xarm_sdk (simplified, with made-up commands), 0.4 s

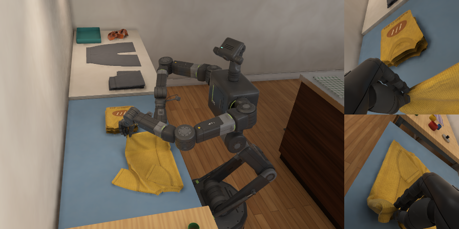R 374 -53 121, 0 0 -100, 18 98 0, 1, tips 14 36 125, 21 50 126, 4 52 126, -13 48 122, -28 49 110. L 564 -54 120, 0 0 -100, -17 98 0, 0, tips 15 -39 125, 22 -52 126, 5 -50 125, -12 -47 121, -28 -49 109. Base. Camera 720 1297 1153, -24 -80 -55, -97 24 6
right.set_servo_cartesian([373.7, -52.9, 121.0, -179.9, 0.1, 169.8])
right.set_gripper_position(7)
right.move_thumb(14.1, 35.6, 125.1)
right.move_index(21.3, 50.5, 125.7)
right.move_middle(3.6, 52.4, 126.2)
right.move_ring(-12.6, 47.8, 121.9)
right.move_little(-27.6, 49.2, 109.5)
left.set_servo_cartesian([563.8, -53.9, 119.8, -179.9, -0.1, -170.0])
left.set_gripper_position(0)
left.move_thumb(15.4, -38.9, 124.8)
left.move_index(21.8, -52.3, 126.3)
left.move_middle(4.6, -49.9, 125.0)
left.move_ring(-12.4, -47.0, 121.2)
left.move_little(-27.7, -49.0, 109.5)
base.move(0.0, 0.0, 0.0)

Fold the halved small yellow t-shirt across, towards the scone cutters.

right.set_servo_cartesian([373.5, -49.0, 124.0, -179.9, 0.1, 169.8])
right.set_gripper_position(0)
right.move_thumb(20.1, 78.7, 102.1)
right.move_index(18.3, 26.6, 113.7)
right.move_middle(4.9, 38.5, 118.9)
right.move_ring(-12.4, 47.2, 121.6)
right.move_little(-27.1, 49.5, 109.4)
left.set_servo_cartesian([563.4, -50.3, 122.6, -180.0, -0.2, -170.0])
left.move_thumb(20.3, -78.9, 102.5)
left.move_index(18.5, -26.8, 113.7)
left.move_middle(5.0, -40.8, 120.1)
left.move_ring(-12.4, -47.3, 121.6)
left.move_little(-27.5, -49.4, 109.4)
